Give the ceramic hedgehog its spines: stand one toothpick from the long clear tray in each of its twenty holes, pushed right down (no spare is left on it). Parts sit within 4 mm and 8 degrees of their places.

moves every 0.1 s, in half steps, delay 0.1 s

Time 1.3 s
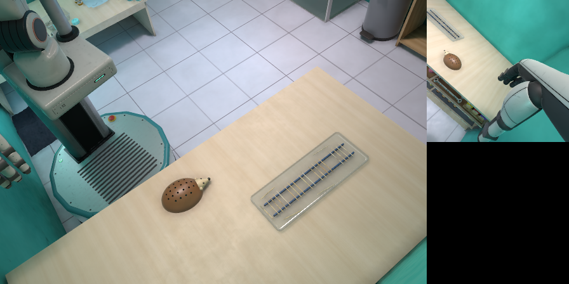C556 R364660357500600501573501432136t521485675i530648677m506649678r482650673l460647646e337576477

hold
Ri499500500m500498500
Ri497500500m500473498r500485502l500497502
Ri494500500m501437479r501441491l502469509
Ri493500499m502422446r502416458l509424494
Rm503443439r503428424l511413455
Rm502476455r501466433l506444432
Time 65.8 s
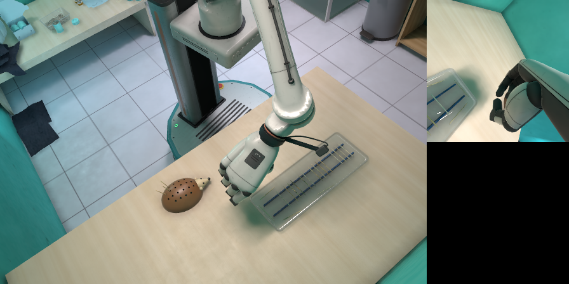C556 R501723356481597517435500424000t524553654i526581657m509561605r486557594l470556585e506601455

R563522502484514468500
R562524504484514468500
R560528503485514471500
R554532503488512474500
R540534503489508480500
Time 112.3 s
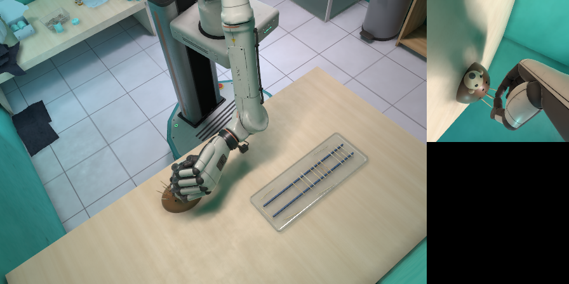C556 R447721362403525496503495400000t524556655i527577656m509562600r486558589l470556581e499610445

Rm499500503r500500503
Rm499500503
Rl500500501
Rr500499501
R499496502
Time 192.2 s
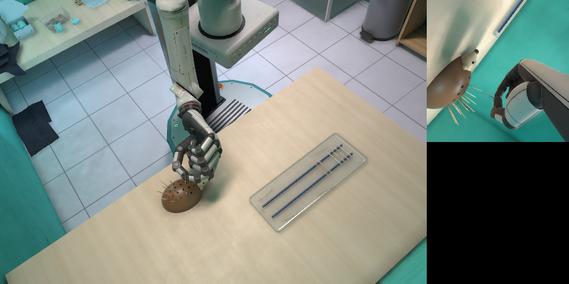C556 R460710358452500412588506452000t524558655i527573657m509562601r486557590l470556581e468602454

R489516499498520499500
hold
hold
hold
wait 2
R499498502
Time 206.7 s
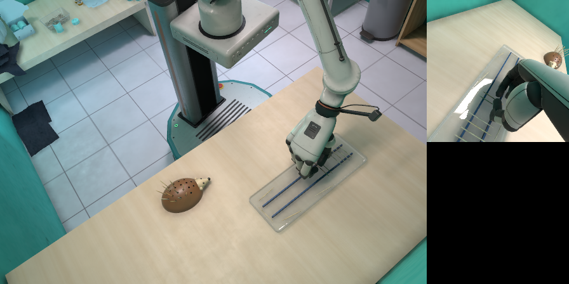C556 R554740378517599498425511434000t524553654i526581657m509562605r486557594l470555584e523600464

R499498502
hold
hold
hold
hold
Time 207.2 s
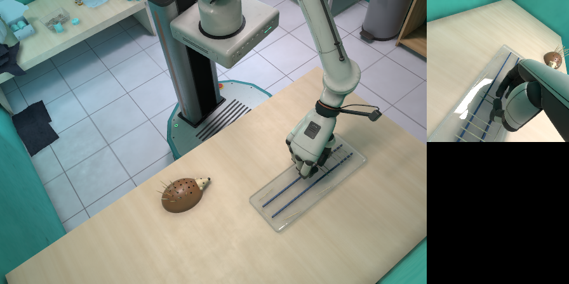C556 R554740378517599498425511434000t524553654i526581657m509562605r486557594l470555584e523600464

Ri500499500
Rt500504500i500495500
R497500501
Rt500504500i500495500
Rt500504500i501496499
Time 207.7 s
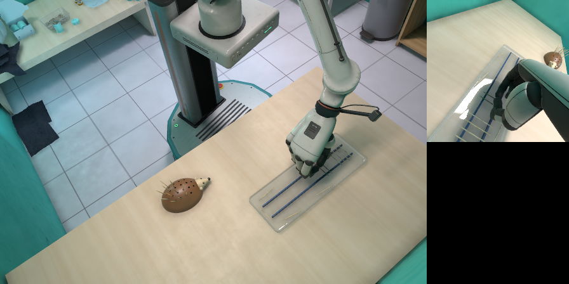C556 R554741378517599498425511434000t524556654i526577657m509562605r486557594l470555584e523600464

Rt500501499i501497498
Rt501508496i502490495m500500497r499500497l500500497
Rt502514492i503485491m500500495r499500496l501500496
Rt502513493i502488493r500500496
Rt501509495i501492496m500500495r500500496l501501496
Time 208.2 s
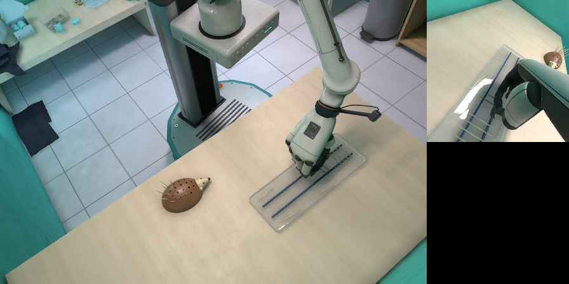C556 R554741378517599498425511434000t525558654i527573656m509562601r486557590l470556581e523600464

Rt501506497i501495498m500500496r500500496
R500496500t500503498i500498499m500500496r500501496l500501497
R500492500m500501497l500501498
R501486498t500503498m499500500r500501499l500501500
R503480497m499500502r500501501l500500501
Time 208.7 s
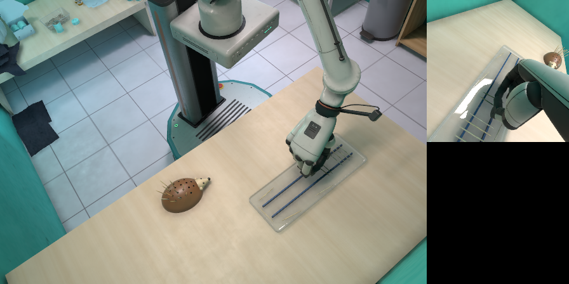C556 R554740378517599498425511434000t525558654i527573656m510562595r486558586l470557577e523600465

R506476492
R509472489m500500502r500500502l501499502
R506480492
R502490496
Rm500500501
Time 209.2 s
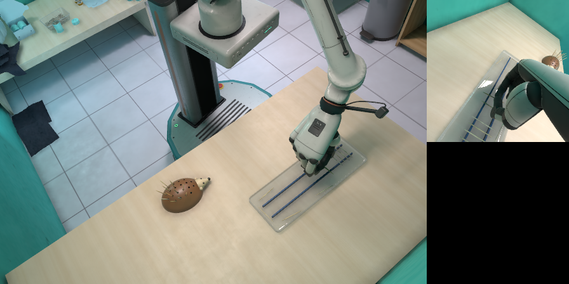C556 R556734375517599498425511434000t525558654i527573656m509562598r486558588l470556579e522599466

hold
Rm500500502
hold
Rr499500501l500500501
hold
R498498499i500498500
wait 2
R496496500500502500500
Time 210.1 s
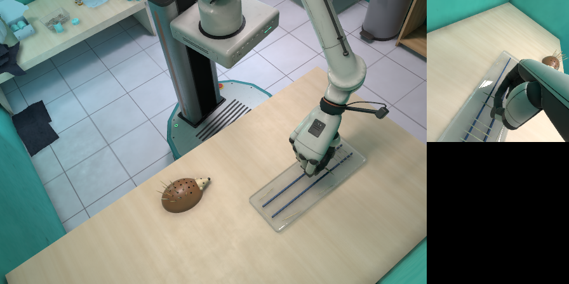C556 R556734375517599498425511434000t525558654i527573656m509561599r486558589l469556580e522599466

R486486498509512495500
R475474493517522492500
R469472490520526489500
R469478490522526486500
R467482489524528487500
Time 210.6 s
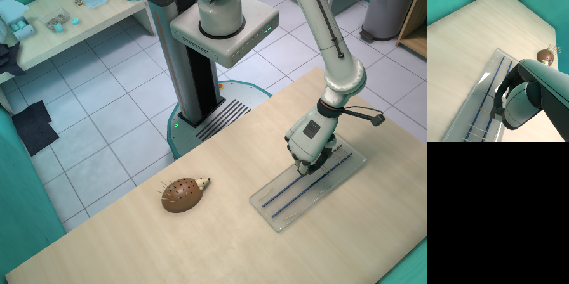C556 R552730374522598505418521447000t525558654i527573656m509561599r486558589l469556580e519599464

R467484489524528487500
R468486492522526486500
R467486491522528486500
R467488491522528486500
R467490491520528485500
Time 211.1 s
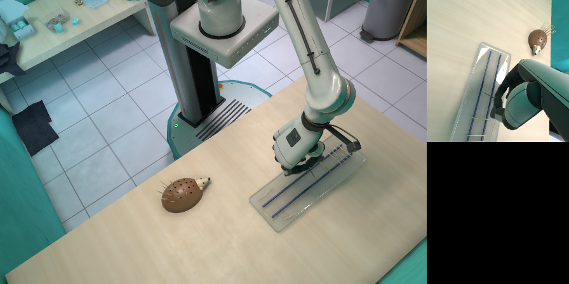C556 R544726372537591517412540477000t525558654i527573656m509561599r486558589l469556580e513602457

R464490492520528485500i500498499
R466490493519526482500
R466492493519528482500
R466492493519528482500
R467492496517528482500
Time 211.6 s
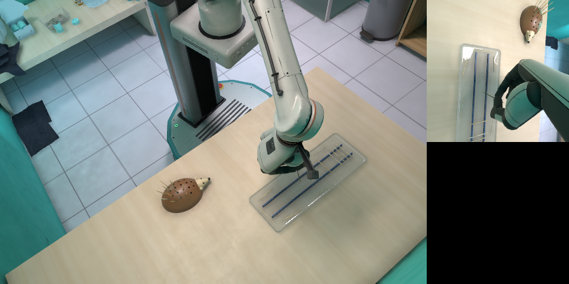C556 R536723370555581520417555509000t525558654i527573656m509561599r486558589l469556580e505606449

R465492495517528482500t500503499
R467492496517528482500
R466494498515528481500
R466492498514528480500
R466492498514528480500
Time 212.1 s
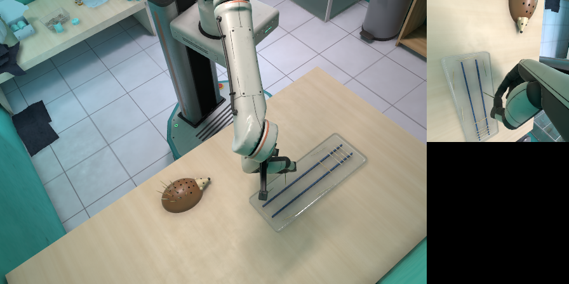C556 R528721368573567515433564539000t525558654i527573656m509561599r486558589l469556580e495611444

R468494498514530480500
R470494499514530480500
R469494501512530479500
R469494501509530480500
R469494501509530480500
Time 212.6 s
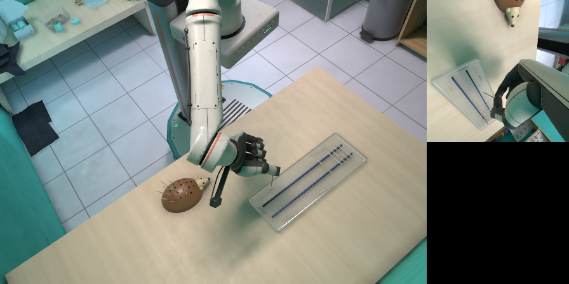C556 R521719366586551499460567563000t525558654i527573656m509561599r486558589l469556580e485613442

R469494501509530480500
R471496502509530480500
R471494502507532479500
R471494502507532481500
R471496502505532480500
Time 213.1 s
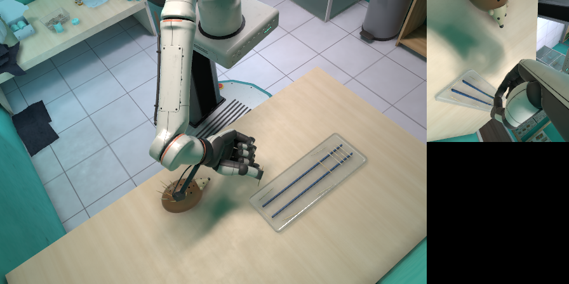C556 R513717364590536477494566575000t525558654i527573656m509561600r486558589l469556580e475613443

R473496501504532482500
R474494504504532482500
R474494504503532484500
R474496504503532484500
R475496502501534483500
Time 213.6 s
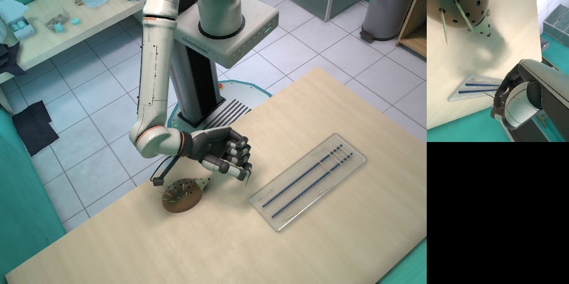C556 R505715362584522450528560574000t525558654i527573656m509561600r486558589l469556580e468610447

R475496502501534483500
R477496503500532485500
R479496503500534487500
R479496502500536487500
R479496502500536487500
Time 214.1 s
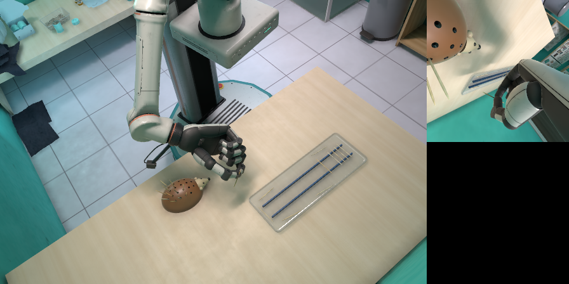C556 R497714361566511426559553561000t525558654i527573656m509561600r486558589l469556580e463606452

R478496501499534488500
R479494502499534488500
R480496500499536488500
R481496498498536490500
R482496501500536491500
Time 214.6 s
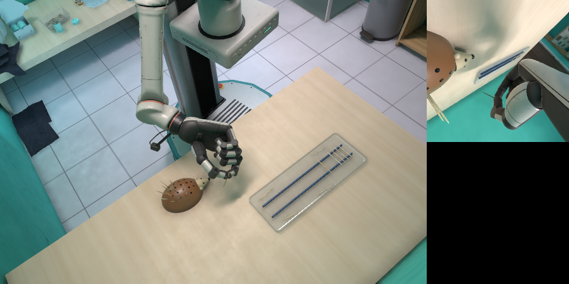C556 R490713359539504408582545536000t524558654i527573656m509561600r486558589l469556580e462602456

R483496499500538491500
R483496499497538492500
R485498500498534495500
R489498499499522497500
hold
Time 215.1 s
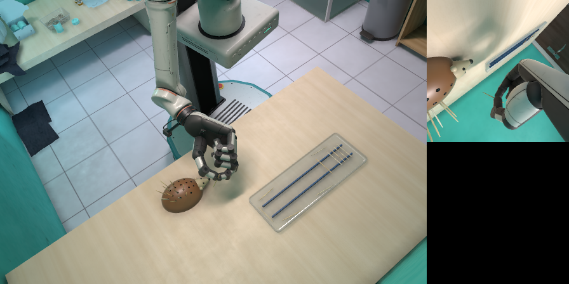C556 R482712357505501400592538505000t524558655i527573656m509561600r486558589l469556580e466599459

hold
hold
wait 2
R504498502
hold
hold
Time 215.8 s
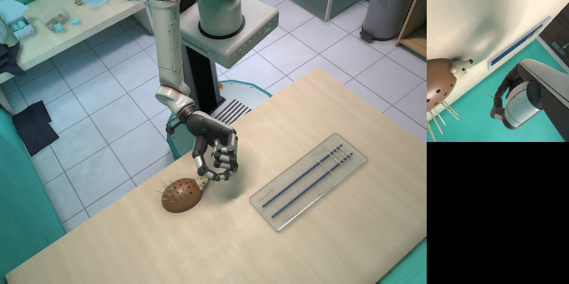C556 R482712357502501400593538502000t524558655i527573656m509561600r486558589l469556580e467599459

hold
R492498498499516497500
R485498495498532495500
R484500497498536495500
R482500496499538497500
R480502495499540497500
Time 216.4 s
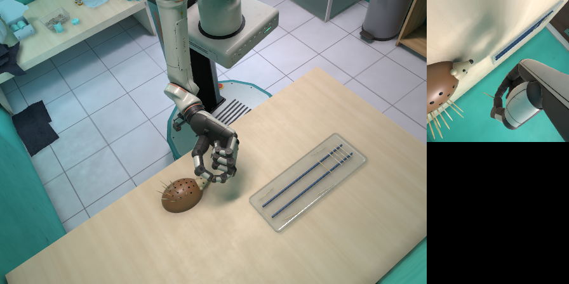C556 R478712356484500401592535485000t524558655i527573656m509561600r486558589l469556580e470598458

R478502494499540497500
R478504494499540497500
R478508494501538498500
R478516496500536500500
R477522498500530500500
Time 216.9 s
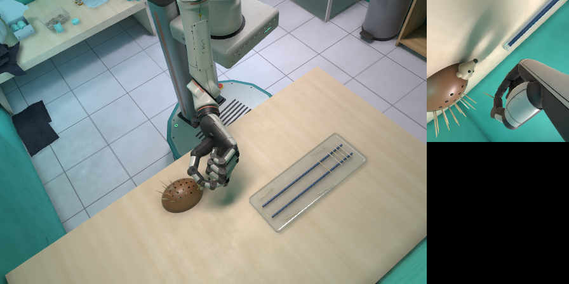C556 R470714354451500413582533453000t524558655i527573656m509561600r486558589l469556580e480598456

R487516500500518500500
hold
hold
R499498502
hold
